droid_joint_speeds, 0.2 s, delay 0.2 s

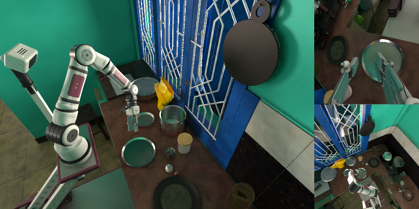R joints -43 39 -26 119 -13 51 10, 541 28 1009, -24 -55 -80, -37 82 -44, 40. Torso joints 513. Camera 403 -694 1880, 29 67 -68, 90 -43 -4

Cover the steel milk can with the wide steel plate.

[0.19, 0.19, 0.30, 0.20, 0.42, -0.88, 0.17, 0.70, 0.000]
